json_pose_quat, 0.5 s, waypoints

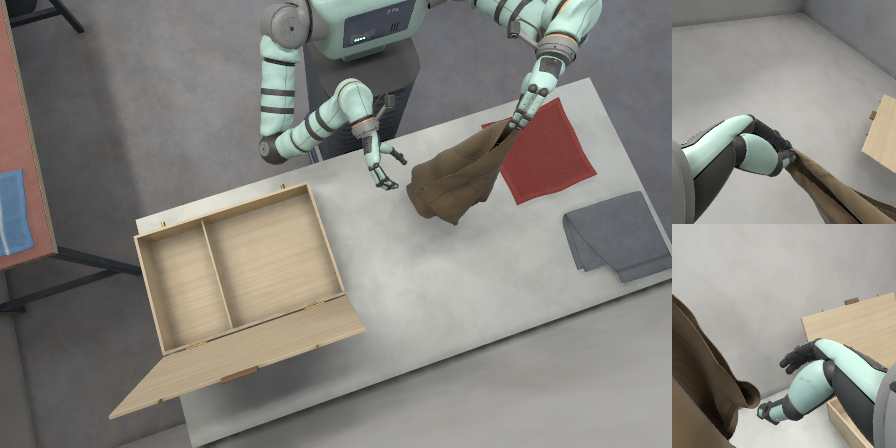R 486 -97 1246, 63 61 -48, 74 -66 14, 54, tips 13 6 105, 18 73 105, 4 73 105. L 539 61 1524, 53 -46 -71, -54 46 -71, 0, tips 16 -41 102, 19 -46 106, 6 -41 103. Base. Camera 749 -350 2243, -19 7 -98, 32 95 1
{"right": {"position": [0.486, -0.097, 1.246], "rotation": [0.153, -0.768, -0.386, -0.488], "gripper": 0.054, "thumb": [0.013, 0.006, 0.105], "index": [0.018, 0.073, 0.105], "middle": [0.004, 0.073, 0.105]}, "left": {"position": [0.539, 0.061, 1.524], "rotation": [0.158, -0.386, 0.840, -0.349], "gripper": 0.000, "thumb": [0.016, -0.041, 0.102], "index": [0.019, -0.046, 0.106], "middle": [0.006, -0.041, 0.103]}, "base": [0.000, 0.000, 0.000]}

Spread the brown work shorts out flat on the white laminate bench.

{"right": {"position": [0.485, -0.098, 1.246], "gripper": 0.055, "thumb": [0.012, 0.005, 0.104]}, "left": {"position": [0.538, 0.061, 1.525], "thumb": [0.019, -0.071, 0.080], "index": [0.015, -0.017, 0.089], "middle": [0.004, -0.032, 0.098]}}
